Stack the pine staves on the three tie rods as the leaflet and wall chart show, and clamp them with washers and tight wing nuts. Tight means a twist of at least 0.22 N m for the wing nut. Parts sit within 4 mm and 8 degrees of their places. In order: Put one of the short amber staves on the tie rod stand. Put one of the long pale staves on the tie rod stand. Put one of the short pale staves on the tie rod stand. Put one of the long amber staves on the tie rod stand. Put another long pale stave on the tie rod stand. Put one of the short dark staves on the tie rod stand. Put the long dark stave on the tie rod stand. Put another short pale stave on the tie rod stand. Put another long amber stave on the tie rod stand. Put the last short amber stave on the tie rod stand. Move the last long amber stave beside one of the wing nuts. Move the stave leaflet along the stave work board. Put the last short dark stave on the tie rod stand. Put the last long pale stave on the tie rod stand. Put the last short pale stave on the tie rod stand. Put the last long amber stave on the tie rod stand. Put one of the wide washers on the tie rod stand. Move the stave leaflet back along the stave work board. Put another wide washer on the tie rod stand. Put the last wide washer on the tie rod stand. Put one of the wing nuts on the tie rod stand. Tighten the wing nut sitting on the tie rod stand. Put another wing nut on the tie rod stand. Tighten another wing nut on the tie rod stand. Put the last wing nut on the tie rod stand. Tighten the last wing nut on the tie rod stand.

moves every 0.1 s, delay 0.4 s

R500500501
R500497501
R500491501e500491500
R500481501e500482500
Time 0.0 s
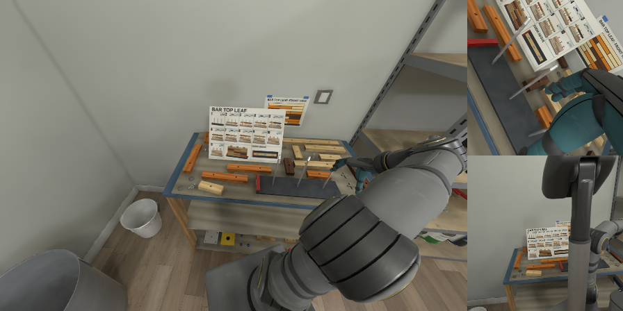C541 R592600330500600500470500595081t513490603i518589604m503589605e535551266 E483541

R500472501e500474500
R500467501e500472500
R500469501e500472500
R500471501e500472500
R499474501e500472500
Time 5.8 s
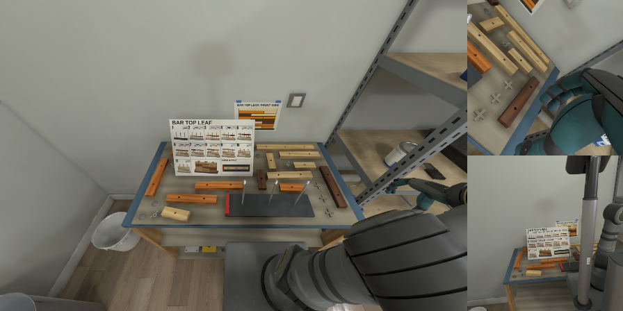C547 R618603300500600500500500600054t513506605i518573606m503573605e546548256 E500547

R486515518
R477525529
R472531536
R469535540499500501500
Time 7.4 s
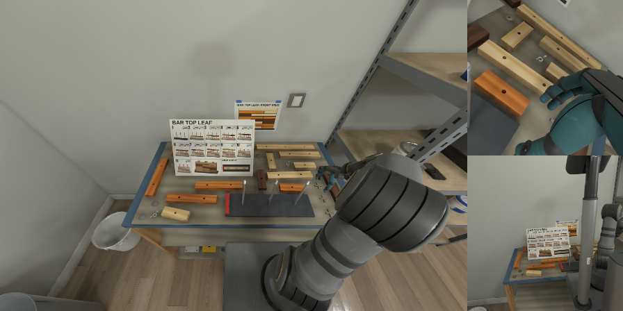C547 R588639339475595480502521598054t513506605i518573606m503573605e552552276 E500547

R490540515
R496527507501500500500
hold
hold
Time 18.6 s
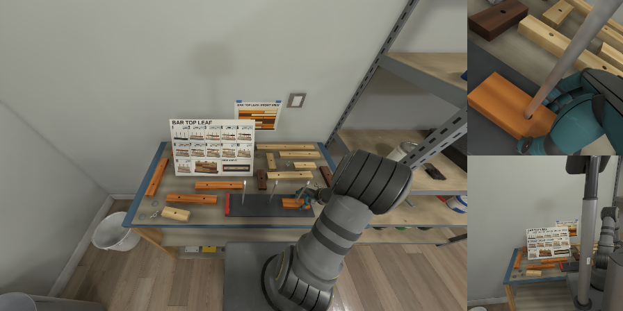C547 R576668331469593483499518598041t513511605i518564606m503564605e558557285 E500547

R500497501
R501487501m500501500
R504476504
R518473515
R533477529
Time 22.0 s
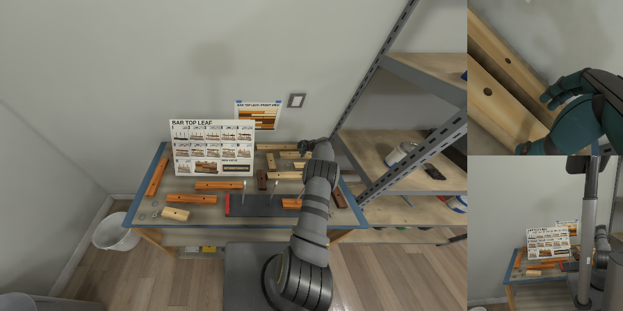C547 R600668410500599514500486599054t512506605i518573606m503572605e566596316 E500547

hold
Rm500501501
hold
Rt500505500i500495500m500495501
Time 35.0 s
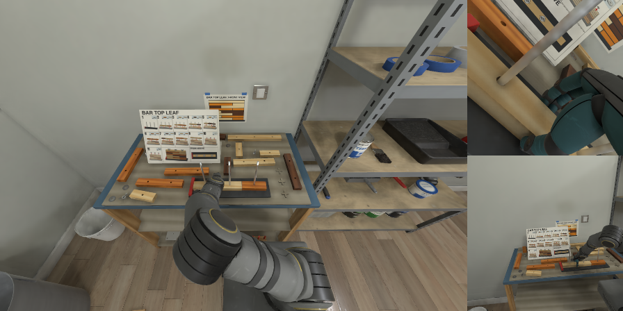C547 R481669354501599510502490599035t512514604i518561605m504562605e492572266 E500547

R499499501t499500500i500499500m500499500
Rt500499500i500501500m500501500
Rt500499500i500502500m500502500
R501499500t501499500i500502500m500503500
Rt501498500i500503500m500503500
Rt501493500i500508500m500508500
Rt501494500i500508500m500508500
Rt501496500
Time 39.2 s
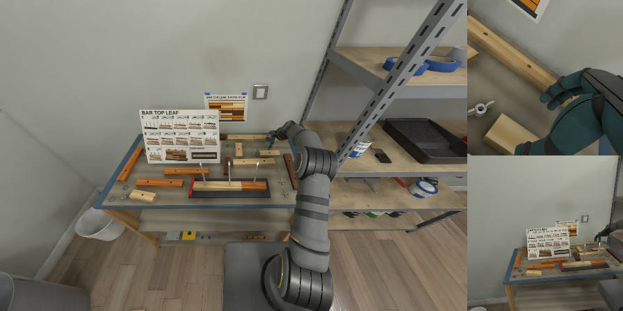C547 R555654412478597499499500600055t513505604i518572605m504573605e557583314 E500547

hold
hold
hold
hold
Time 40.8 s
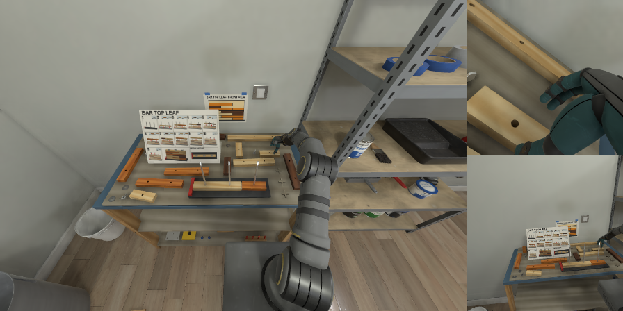C547 R560664413477597499498500600055t513505604i518572605m504573605e560590316 E500547

hold
hold
hold
Rt500504500i500497500m500497500
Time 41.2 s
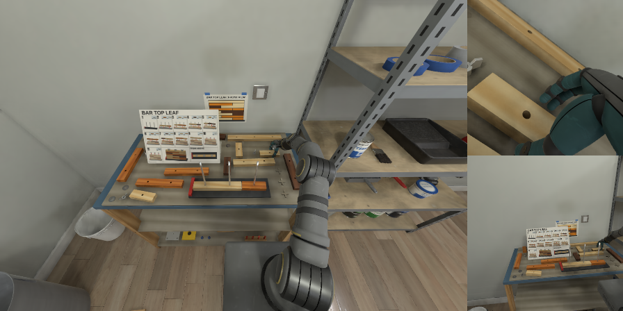C547 R559671413477597499498500600055t513505604i518572605m504573605e561593317 E500547

Rt500510500i500491500m500492500
Rt500513500i500488500m500488500
Rt500512500i500488500m500488500
Rt500510500i500489500m500488500
Rt500506499i499496499m500499499
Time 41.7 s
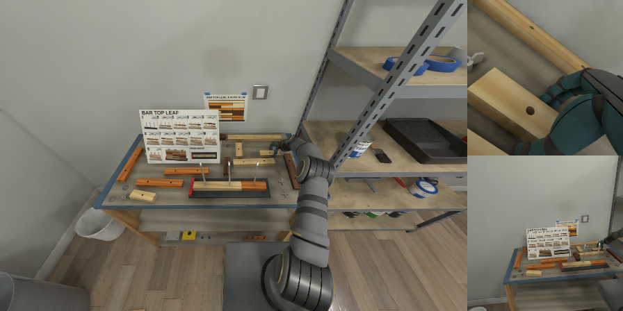C547 R559672413477597499498500600052t513507604i518571605m504571605e561594317 E500547

Rt501516497i499493498m500498498
Rt502524494i499489497m500496497
Rt502522495
R500496500t502523494i500484496m500491498
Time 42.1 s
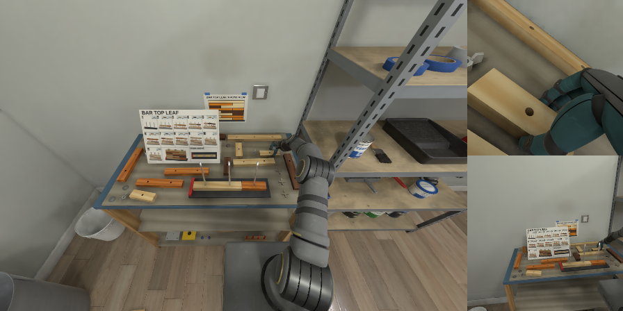C547 R559672413477597499498500600036t513513605i518561606m504561607e561594317 E500547

R500492500
R500486500
R500481500
R500478500
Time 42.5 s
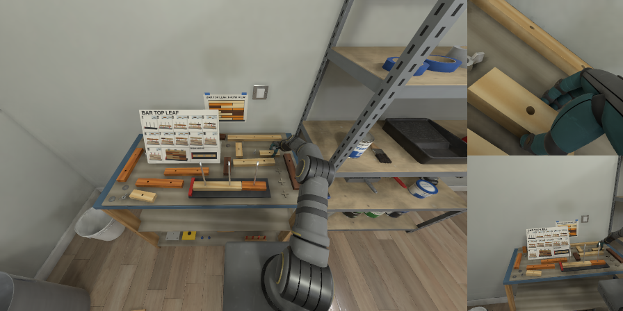C547 R559672413477597499498500600035t513516605i518563605m504563605e561594317 E500547

R500477500
R500483500
hold
hold
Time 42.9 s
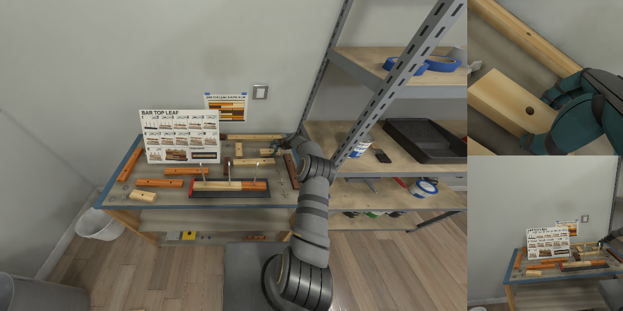C547 R559668413477597499498500600035t513515605i518562605m503563605e561592317 E500547

hold
hold
R491494493
R480487487
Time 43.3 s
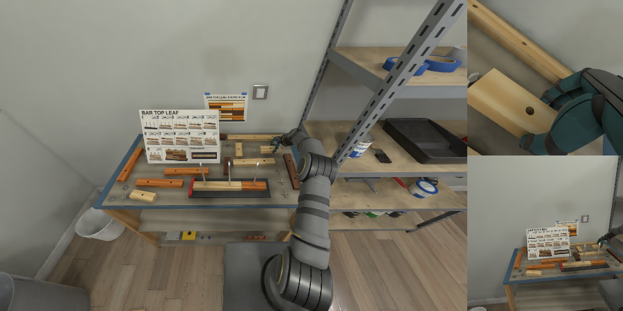C547 R559663413477597499498500600035t513515605i518562605m503563605e560589316 E500547

R466478479
R458474473
R452471470
R450471468
R449470468
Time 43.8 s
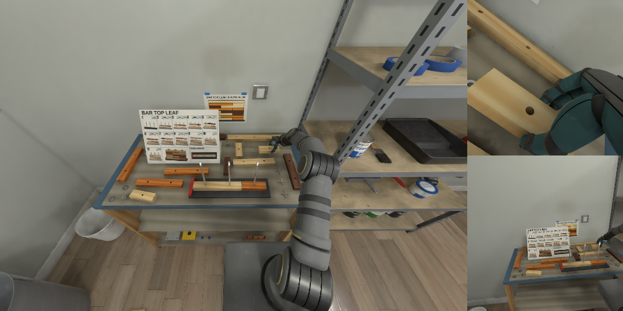C547 R556661411477597499498500600035t513515605i518562605m503563605e559586314 E500547

R450470468
R450470469
R449470469
R449471469
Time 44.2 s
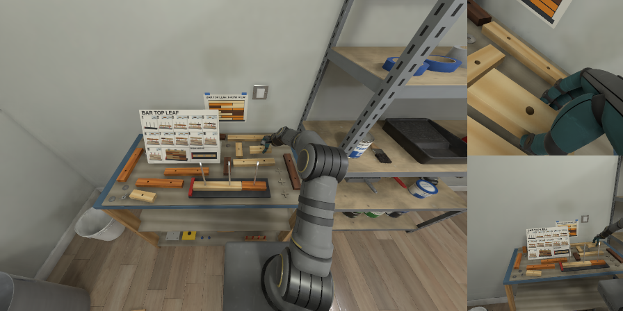C547 R540651401477597500498500600035t513515605i518562605m503563605e553572307 E500547

R449471468499501501500
R449471469
R449471469
R449471469
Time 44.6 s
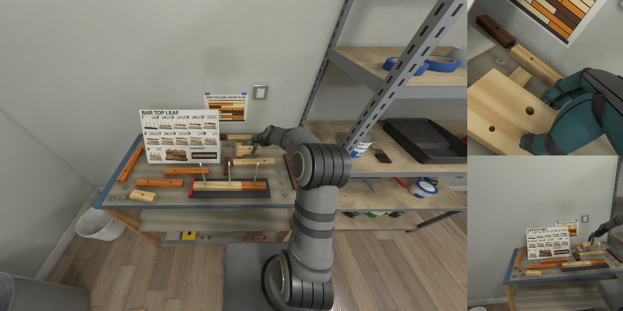C547 R521640389477597500498500600035t513515605i518562605m503563605e541559294 E500547

R449471469500500501500
R449471470500501501500
R448471470
R448472470
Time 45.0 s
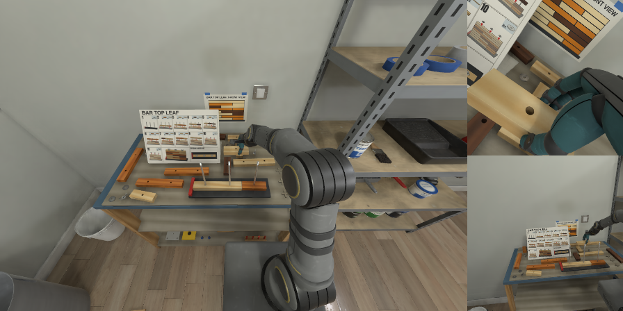C547 R506632380476597500499500600035t513515605i518562605m503563605e535555286 E500547

R450474470
R456479474
R463485478500501501500
R476492486
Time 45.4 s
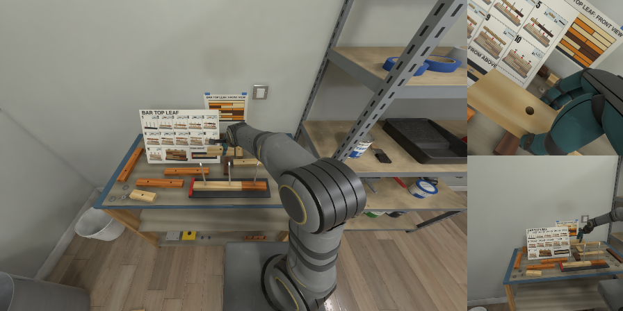C547 R486622368476597500500500600035t513515605i518562605m503563605e531551275 E500547

hold
hold
hold
hold
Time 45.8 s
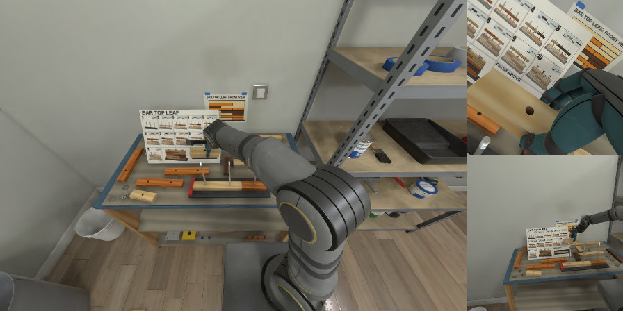C547 R474616361475597500500500600035t513515605i518562605m503563605e531551272 E500547

hold
hold
R502499501
hold
R502499501
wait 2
R500502493
R498504485500499501500
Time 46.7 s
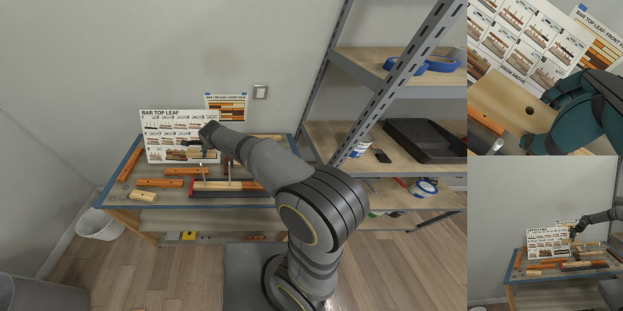C547 R472616360475597500501500600035t513515605i518562605m503563605e530551271 E500547

R496506481
R496508482
R498508489
R499507495
R500505499
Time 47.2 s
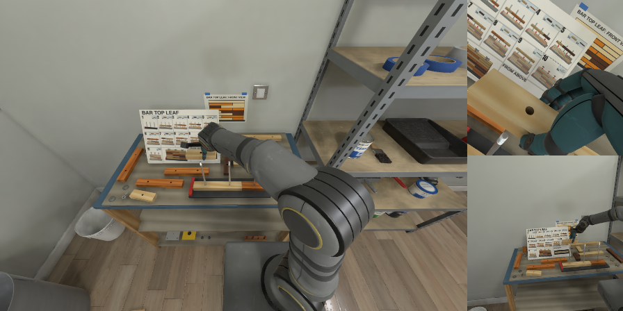C547 R472617357475597500500500600035t513515605i518562605m503563605e531550270 E500547

R501506500
R501506500
R501506500
hold
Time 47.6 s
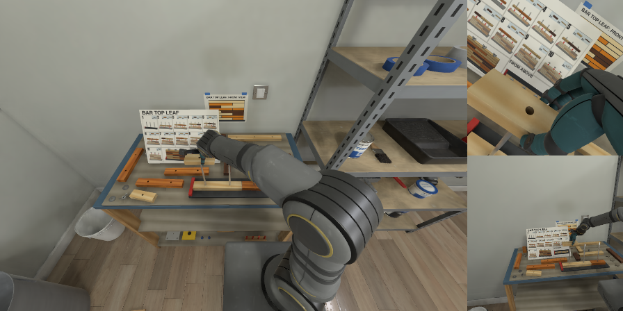C547 R471619353474597500500500600035t513515605i518562605m503563605e532550269 E500547

hold
hold
hold
R501503501
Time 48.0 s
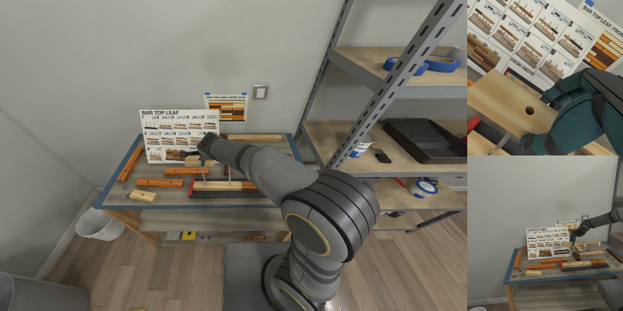C547 R471621353474597500500500600035t513515605i518562605m503563605e531550269 E500547

R501506501
R502509501
R501510501
R501510500
R501509500501500500500
R501506500
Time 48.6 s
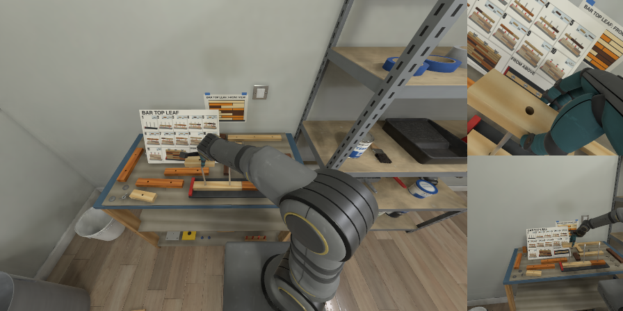C547 R471623353474597500500500600035t513515605i518562605m503563605e531550270 E500547

hold
hold
hold
R501508501499500500500
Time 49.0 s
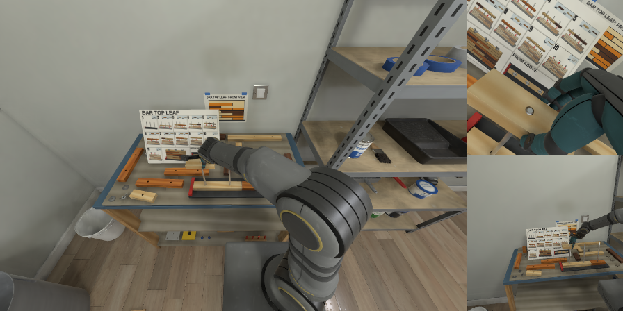C547 R471626353474597500500500600035t513515605i518562605m503563605e530550270 E500547

R501518501
R501530501
R501539500
R501544500
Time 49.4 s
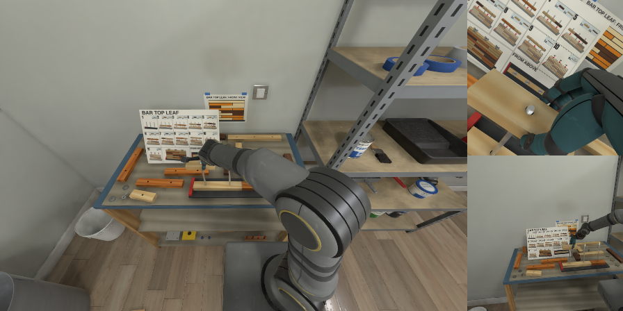C547 R471627353474597501500499600035t513515605i518562605m503563605e530550270 E500547

R501546500
R501546500
R501544500
R501536500
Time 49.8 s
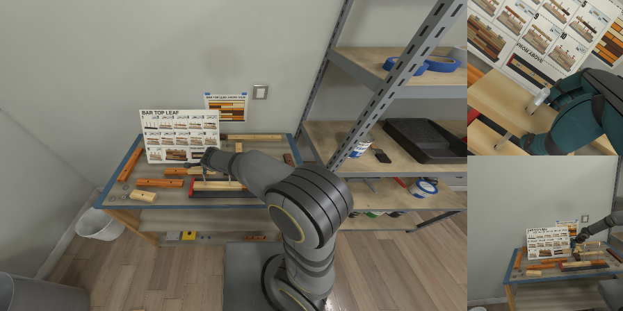C547 R470637353475597500500500600035t513515605i518562605m503563605e527552273 E500547

R500526500
R500518501
R501515501
R501514501
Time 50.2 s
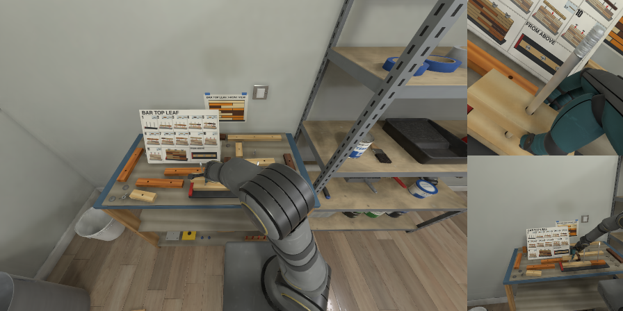C547 R471654353475597500500500600035t513515605i518562605m503563605e515557276 E500547

R501514500
R500512500
R500510500
hold
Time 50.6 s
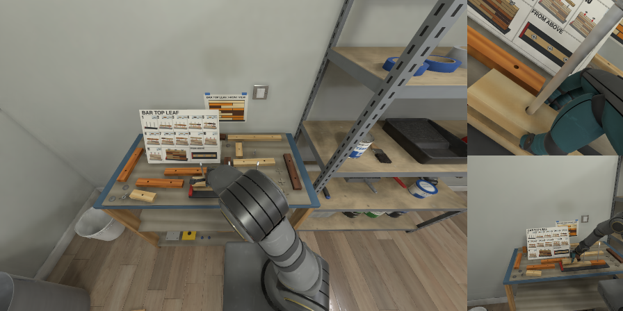C547 R470660353475597500500500600035t513515605i518562605m503563605e508560276 E500547

hold
hold
Rt502517496i499488497m501494498
Rt501506499i499496499m500498499
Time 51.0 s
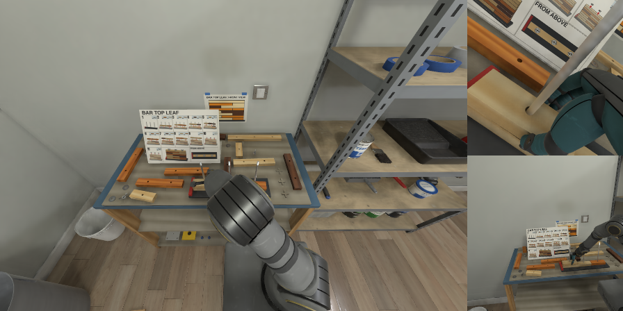C547 R470663353475597500500500600035t513515605i518562605m503563605e505562276 E500547

Rt500499500i500501500m500501500
Rt500499500i500501500m500501500
Rt500498500i501502500m500502500
Rt500498500i500502500m500502500
Rt500495500i500506500m500505500
Rt500493500i500508500m500508500
hold
Rm500504500
Rm500501500
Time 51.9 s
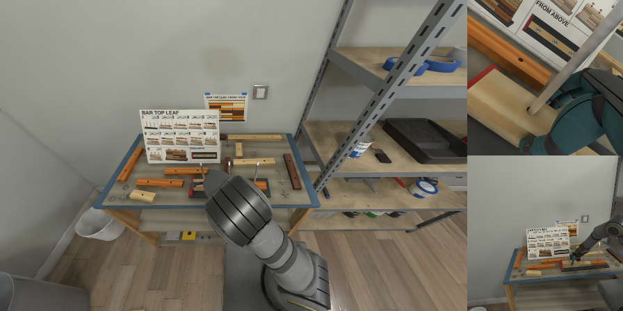C547 R470663353474597500500500600043t512511605i518566605m504566605e504563276 E500547

R501492501i499500500
R501479501
R501462501
R501446500
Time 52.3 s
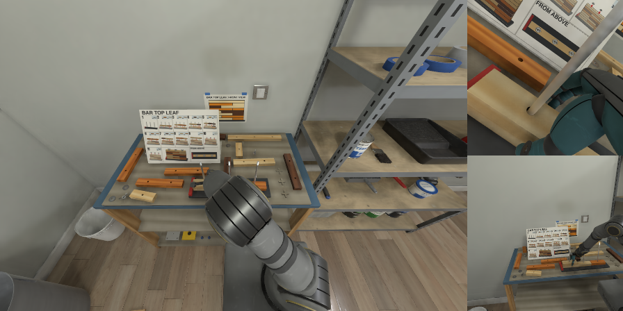C547 R470664353474597500500500600054t512506605i518572605m504573605e504563276 E500547

R501436500
R500430500
R496430501
R490431501
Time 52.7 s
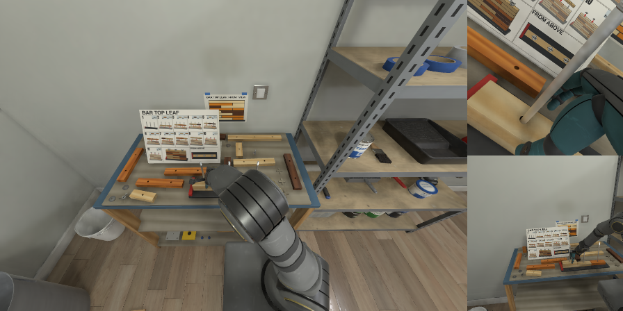C547 R470656353474597500500500600055t512505605i517572605m504573605e510560276 E500547

R479449503499500499500
R465479504499500498500
R455511509499499494500
R450532515500499488500
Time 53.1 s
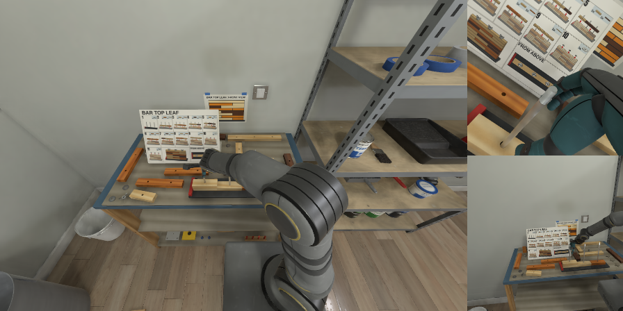C547 R469634354474597501500499600055t512505605i517572605m504573605e526552274 E500547

R451537525500498484500e442539533
R453531536501498483500
R459527545501498485500
R466528550501499490500
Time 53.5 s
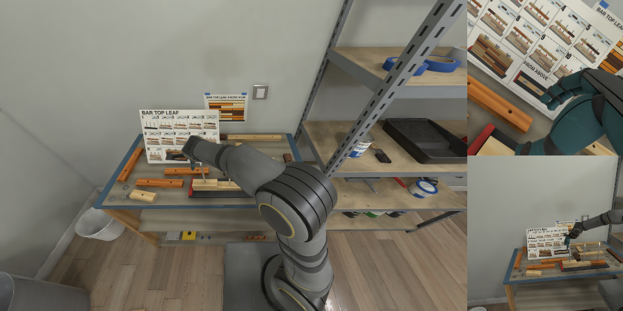C547 R458627355479598499499501600055t512505605i517572605m504573605e524553275 E500547

R476538545
R485550534
R492556521
R496553511
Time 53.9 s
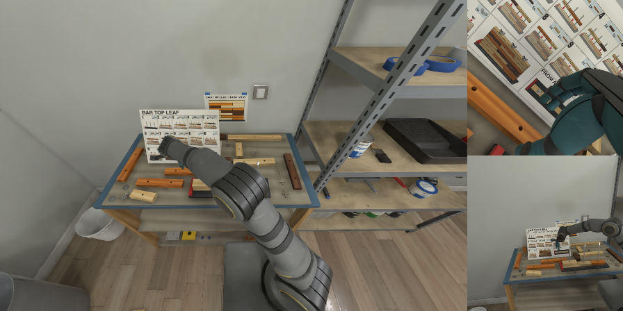C547 R443637367498600499498501600055t512505605i517572605m504573605e505568287 E500547

R499540505
R500523502
R501509501
hold
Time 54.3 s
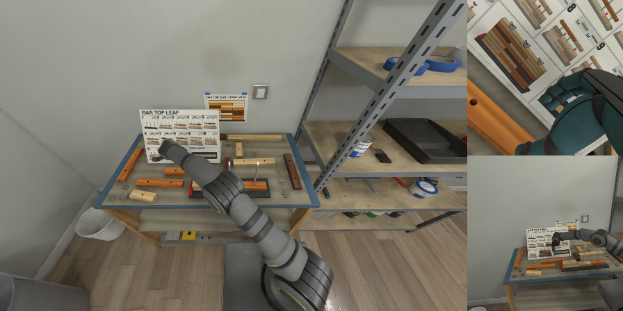C547 R437653377500600499497501600055t512505605i517572605m504573605e496587297 E500547

hold
hold
R501507500
R501514500
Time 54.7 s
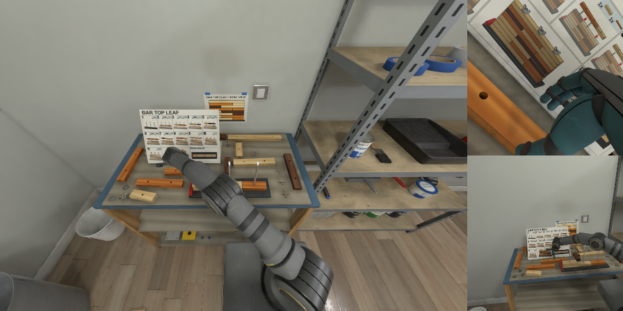C547 R437661378500600500497500600055t512505605i517572605m504573605e495593299 E500547

R501521500
R500523500
R501522500
R501518500
R501512499
